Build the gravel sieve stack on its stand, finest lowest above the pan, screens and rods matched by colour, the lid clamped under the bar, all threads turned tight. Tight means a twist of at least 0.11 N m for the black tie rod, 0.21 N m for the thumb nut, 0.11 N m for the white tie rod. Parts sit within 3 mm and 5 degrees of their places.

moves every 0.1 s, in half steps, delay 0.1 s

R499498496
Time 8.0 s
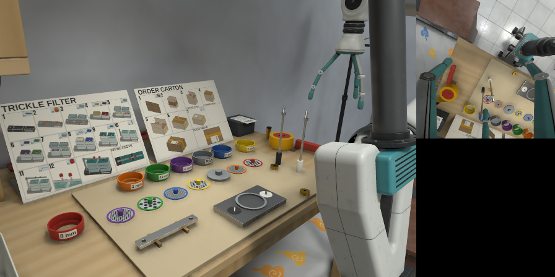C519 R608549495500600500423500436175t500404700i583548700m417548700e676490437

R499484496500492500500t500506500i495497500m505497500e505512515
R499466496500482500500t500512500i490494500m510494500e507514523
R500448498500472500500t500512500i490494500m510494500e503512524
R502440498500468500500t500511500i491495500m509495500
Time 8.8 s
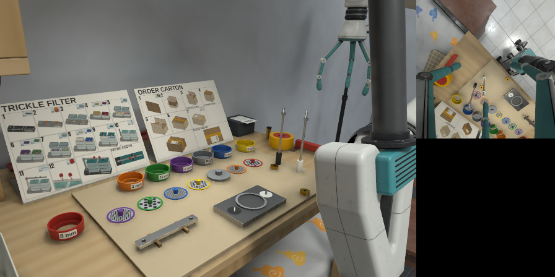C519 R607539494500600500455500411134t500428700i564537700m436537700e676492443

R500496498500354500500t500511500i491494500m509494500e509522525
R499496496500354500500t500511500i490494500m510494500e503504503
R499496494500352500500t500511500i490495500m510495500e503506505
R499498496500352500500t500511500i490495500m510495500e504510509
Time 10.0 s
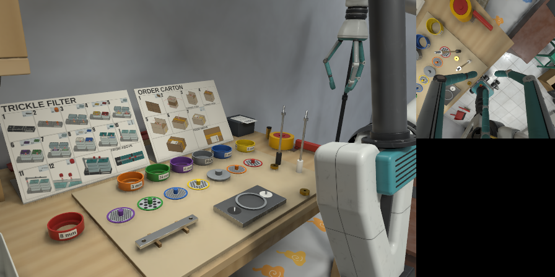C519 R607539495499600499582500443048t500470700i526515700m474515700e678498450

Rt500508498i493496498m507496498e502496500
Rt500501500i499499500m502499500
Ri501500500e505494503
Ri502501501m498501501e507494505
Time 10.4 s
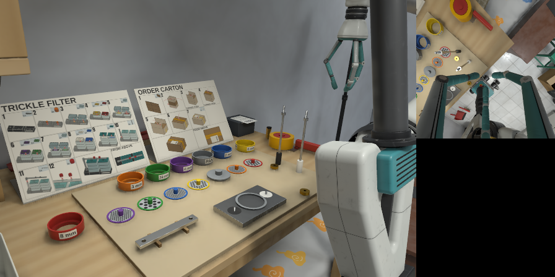C519 R607539495499600499582500443037t500475699i522513699m479513699e678497449

Re510490506
Re510488506
R500500498e511484506
Re511482506
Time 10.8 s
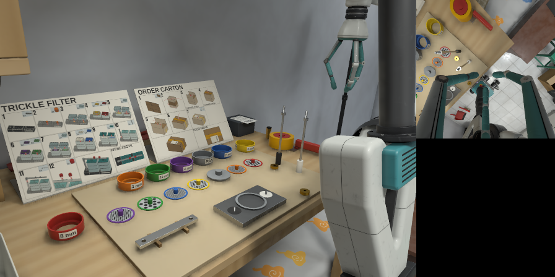C519 R607539495499600499582500443040t500474700i523513700m477513700e679495449

Re514478507
Re514476507
Re514474507
Re514472507
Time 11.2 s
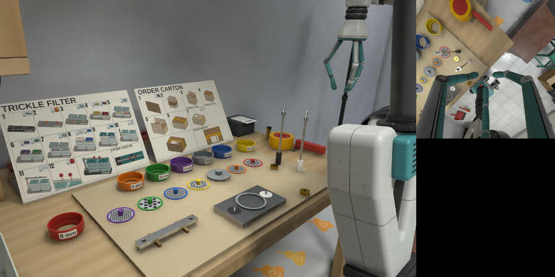C519 R608539495499600499582500443040t500474700i523513700m477513700e681491450

Re514472509
Re516470509
Re514468509
Re514468509
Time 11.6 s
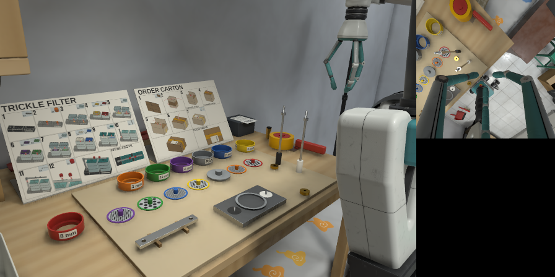C519 R608539495499600499582500443040t500474700i523513700m477513700e683485450

Re514468509
Re515468511
Re515468511
R499498496e515468511
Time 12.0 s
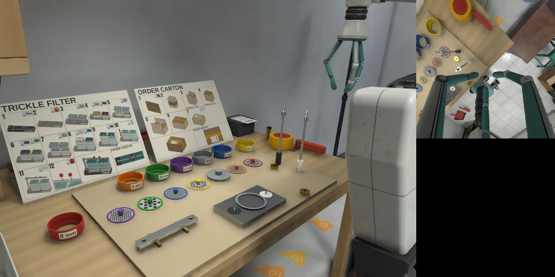C519 R608539495499600499582500443040t500474700i523513700m477513700e684479451

Re513468512
Re513468512
Re513468512
Re511468512
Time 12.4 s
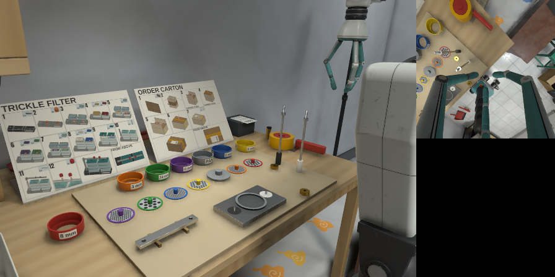C519 R608539495499600499582500443040t500474700i523513700m477513700e686472453

Re511468512
Re511468512
Re511468512
Re509468512
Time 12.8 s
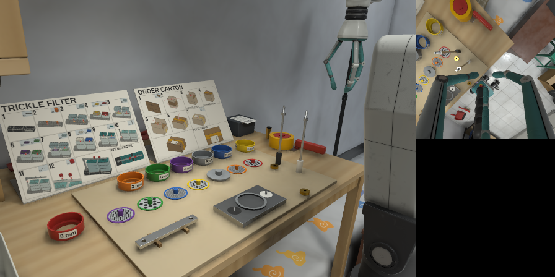C519 R608539495499600499582500443040t500474700i523513700m477513700e687466454

Re509470512
R499496496e509470512
Re509470512
Re507470513
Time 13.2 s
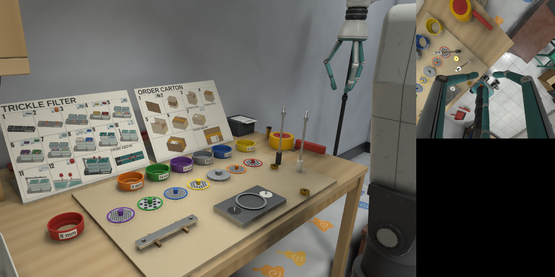C519 R608539495500600499582500443040t500474700i523513700m477513700e688460456

Re507470513
Re505470513
Re505474511
Re504478509
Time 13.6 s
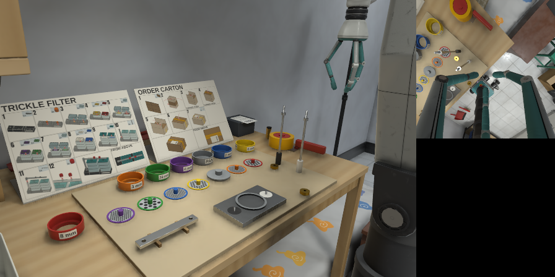C519 R608539495499600499582500443040t500474700i523513700m477513700e688454459

Re504482507
Re504484507
Re503486505
Re503488505
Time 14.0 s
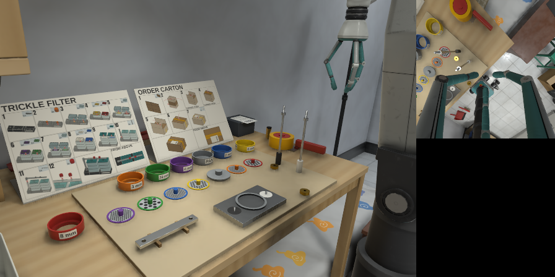C519 R608539495499600499582500443040t500474700i523513700m477513700e688450460

R500494498
Re505494503
hold
hold
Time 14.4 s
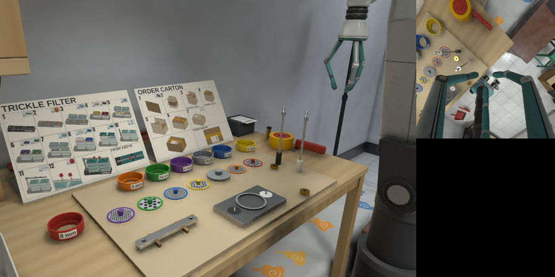C519 R608539495499600499582500443040t500474700i523513700m477513700e688447461

hold
hold
hold
R497496497 B498500507
B493501522
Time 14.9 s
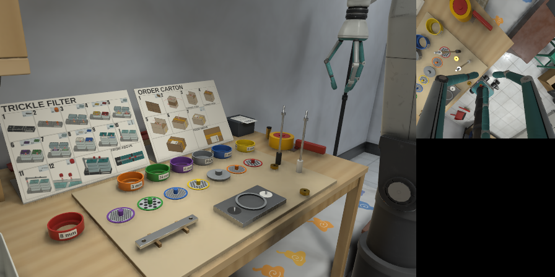C519 R608539495499600499582500443040t500474700i523513700m477513700e688447462

B487501540
B482501555
B479501564
B478501567
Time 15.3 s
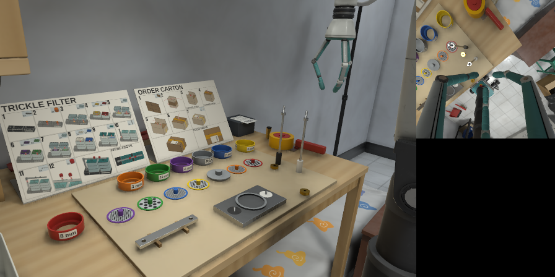C519 R595539492499600499589500454040t500474700i523513700m477513700e681447468

B479501564
B482501555
B487501540
B493500522
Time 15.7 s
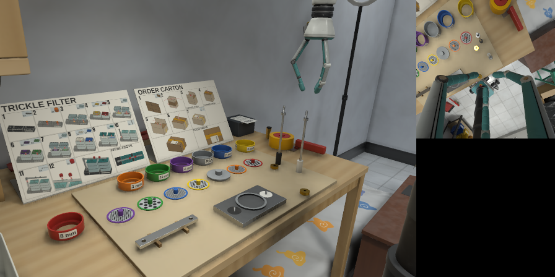C519 R578539485500600499595500470040t500474700i523513700m477513700e666447477

hold
hold
hold
hold
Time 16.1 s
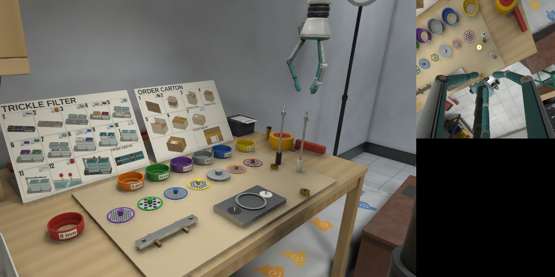C519 R576539484500600499596500472040t500474700i523513700m477513700e663447478

hold
hold
R500498498
R502498502500498500500
R504496507500496502500
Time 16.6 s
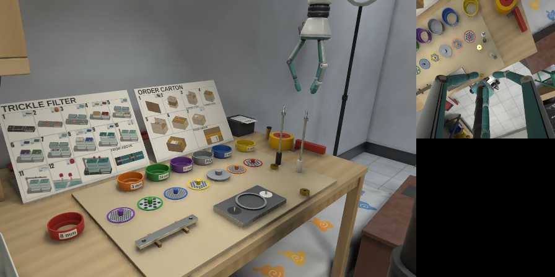C519 R576539484500600499596500472040t500474700i523513700m477513700e663447478

R505496515500494502500e518524500
R509496521501490504500e522532499
R510498526501488504500e525540501
R513498532501484504500e526538498
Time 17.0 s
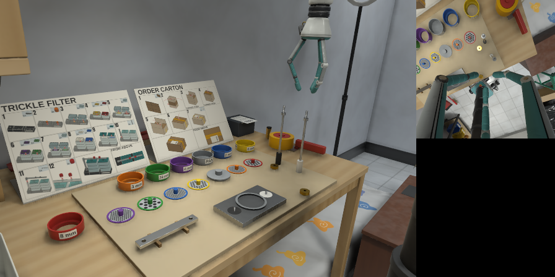C519 R576538486498600499597501475040t500474700i523513700m477513700e664449478

R512500534501482504500e524540499
R512500536501478504500e523548501
R510504537501476504500e519556504
R508506537501472504500e519556504
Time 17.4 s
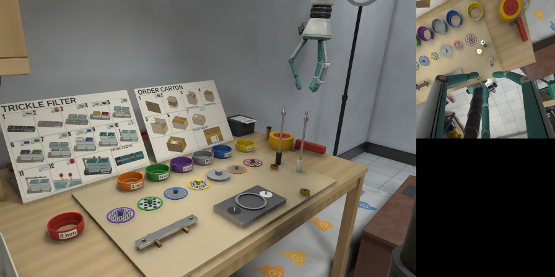C519 R578539492496600499599504484040t500474700i523513700m477513700e668456478

R504508538501468504500e510560508
R500510537499466504500e504558509
R495510534498462502500e497558513
R491512533500460502500e491556514
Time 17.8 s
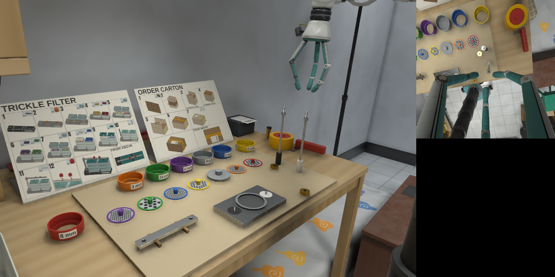C519 R579540499494600498600506501040t500474700i523513700m477513700e670466480

R486510530500458502500e483554518
R482508529502456502500e478548519
R477504526502456500500e472542521
R475502524504454499500
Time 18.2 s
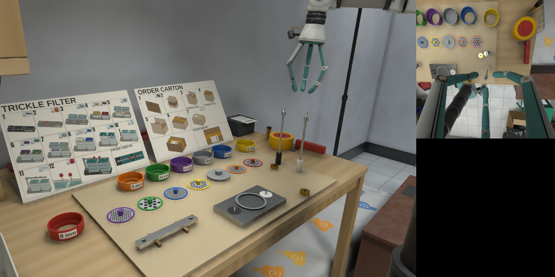C519 R577542504493600496597508524040t500474700i523513700m477513700e668475482

R472498522504456499500
R472494521503456497500
R472490521505458497500e462520521
R471488519505460497500
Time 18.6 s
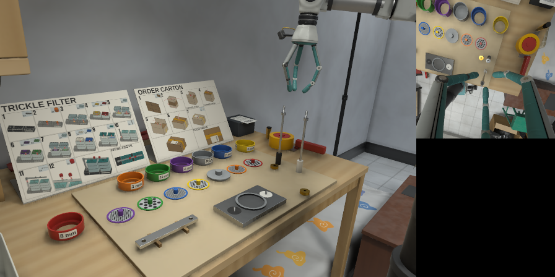C519 R573543508495600496588507547040t500474700i523513700m477513700e662481486

R473484518505464497500
R477484515505468495500
R480484513505472495500
R484484510505478497500
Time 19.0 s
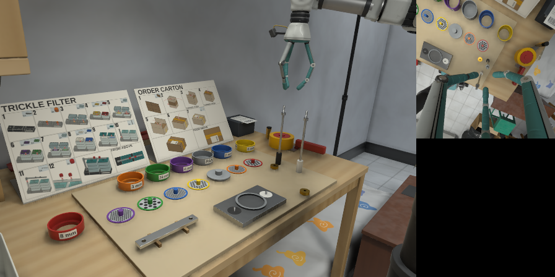C519 R569541512497600497576504565040t500474700i523513700m477513700e655484489

R487486507503482497500
R491488504503486497500
hold
R498494500
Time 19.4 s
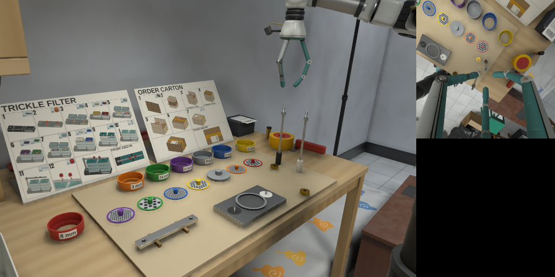C519 R567539514500600499568501573040t500474700i523513700m477513700e651486491

hold
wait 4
R501496494
R501494494
R501494494
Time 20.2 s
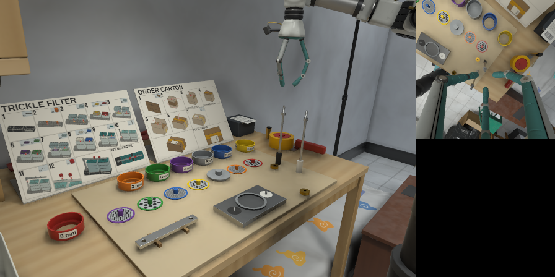C519 R566539515500600500567500574040t500474700i523513700m477513700e650486491

hold
Re509484496
hold
hold
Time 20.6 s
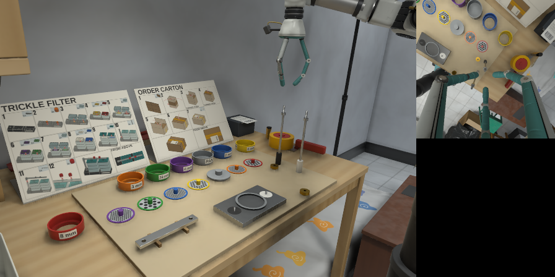C519 R566539514500600500567500574040t500474700i523513700m477513700e650486491

R501518496
R501540494
R501572494
R501592496
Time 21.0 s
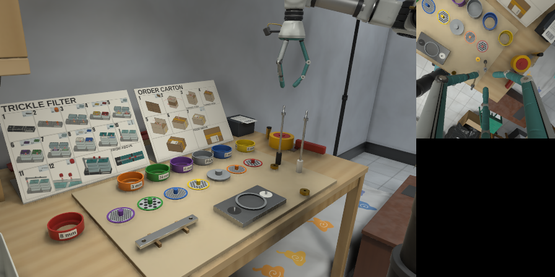C519 R566541514500600500567500574040t500474700i523513700m477513700e650486491

R501606496
R502610498
R501612496
R502612498
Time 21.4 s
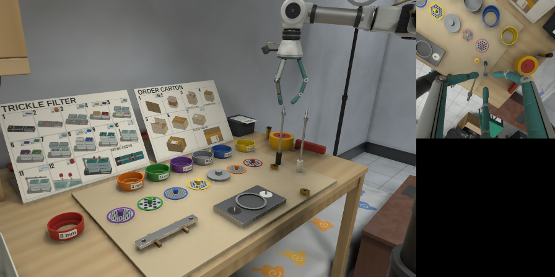C519 R566557514501600500567500574040t500474700i523513700m477513700e652488490

R501614496
R500612498t500504500i497498500m503498500
R499606496t500506500i495497500m505497500
R501596496t500501500i499500500m501499500
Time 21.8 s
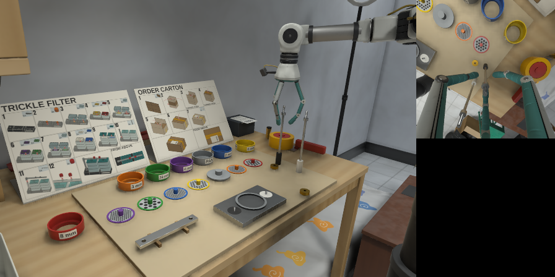C519 R566576514501600500567500574039t500474700i522513700m478513700e651491490

R501580496t500506498i493496498m507496498
R502564498t500501500i498499500m501499500
R502542498
Rt500499501
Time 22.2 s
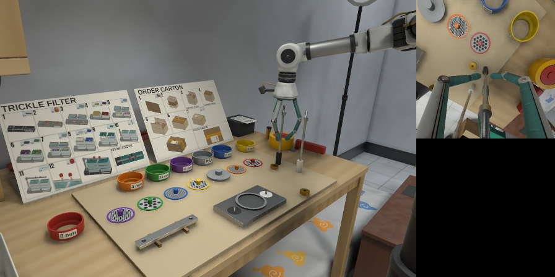C519 R567590514501600500567500574025t500481699i516509699m484509699e649495490

hold
R499498496
hold
hold
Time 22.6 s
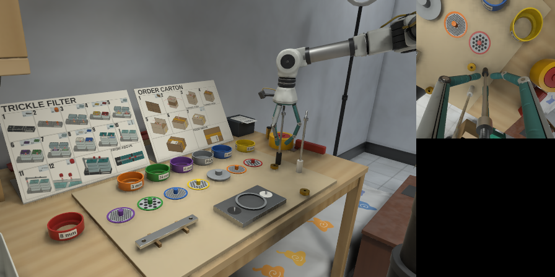C519 R567593514500600500567500574028t500480700i517510700m482510700e649496490

hold
R501504496t500503500i497498500m503499500
R502512498t500505500i495497500m505498500
R502514498t500505500
R502508498t500505500i495497500m504497500
Rt500505500i495497500m504497500
